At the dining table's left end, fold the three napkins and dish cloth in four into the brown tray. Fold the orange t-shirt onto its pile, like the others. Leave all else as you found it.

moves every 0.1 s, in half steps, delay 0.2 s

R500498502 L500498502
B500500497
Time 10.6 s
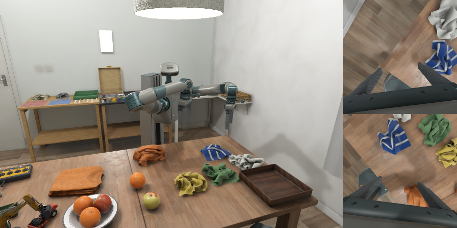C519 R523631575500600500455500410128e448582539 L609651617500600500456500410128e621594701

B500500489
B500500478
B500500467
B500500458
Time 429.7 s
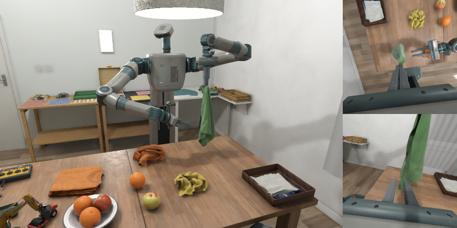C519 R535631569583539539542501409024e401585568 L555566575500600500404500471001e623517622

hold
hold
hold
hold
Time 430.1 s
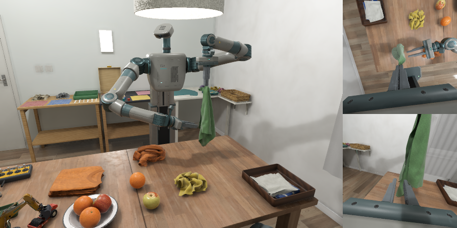C519 R541631570585530543545500411024e405591570 L555566575500600500404500471001e623517622

R507502507
R517504510e517498494
R524508515e525500493
R526506515e525502493
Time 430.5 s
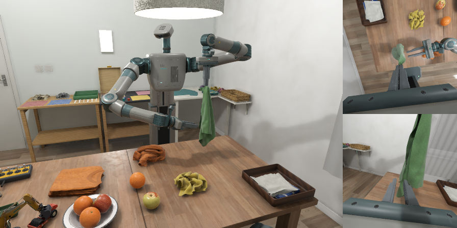C519 R542632571585530543545500411024e406591570 L555566575500600500404500471001e623517622

R524508517500500502500e525508497
R524508515e525508497
R524508515
R523508515
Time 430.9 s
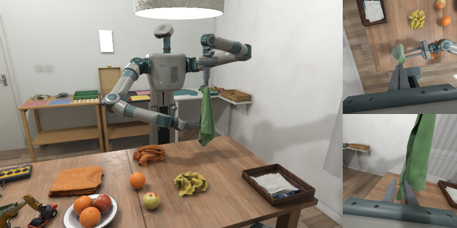C519 R547634573585531543545500411024e410592568 L555566575500600500404500471001e623517622

R515504512
R507502507
hold
R500500502498500500500
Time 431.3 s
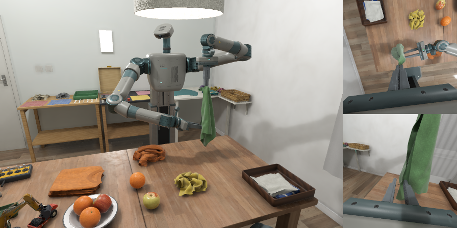C519 R550635575585531543545500411024e413593568 L555566575500600500404500471001e623517622

hold
hold
hold
hold
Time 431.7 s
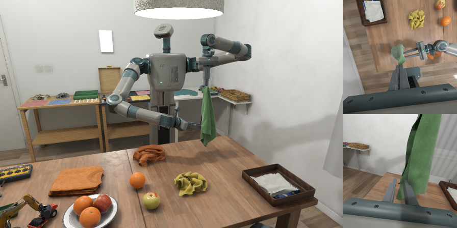C519 R550635575585531543545500411024e413593568 L555566575500600500404500471001e623517622

hold
hold
hold
hold
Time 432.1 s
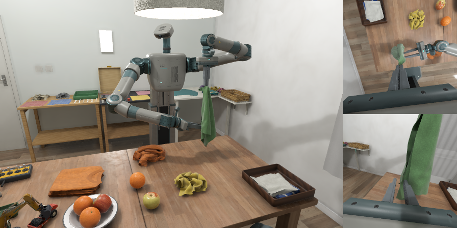C519 R550635575585531543545500411024e413593568 L555566575500600500404500471001e623517622

R500498502500500500475
hold
hold
hold
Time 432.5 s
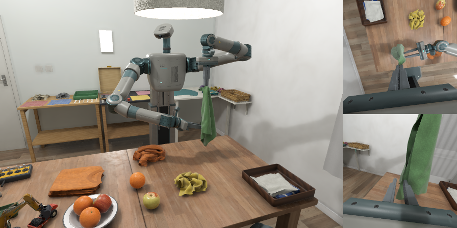C519 R550635575585531543545500411001e413593568 L555566575500600500404500471001e623517622

hold
hold
hold
hold
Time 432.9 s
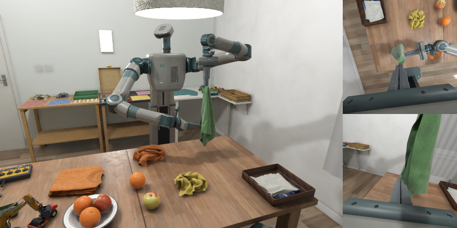C519 R550635575585531543545500411001e413593568 L555566575500600500404500471001e623517622

hold
hold
hold
hold
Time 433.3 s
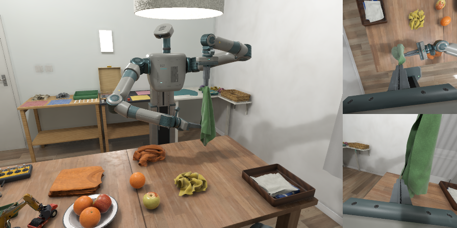C519 R550635575585531543545500411001e413593568 L555566575500600500404500471001e623517622

hold
hold
R480494500495502509500 L505504511500488502500
R462492498492504519500 L512510519500476502500
R450486494487506527500 L519516526500468500500
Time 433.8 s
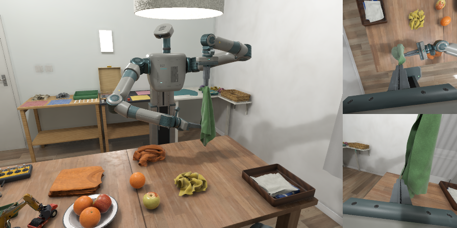C519 R549635575585532543545500411001e412592568 L555566575500600500405500469001e623517622

R448486498487506529500 L521518529498466500500
R448482500487504529500e484380466 L521522529498464500500
R448482500487504529500 L521524531500464500500
R449478502487504529500 L519526530500464500500
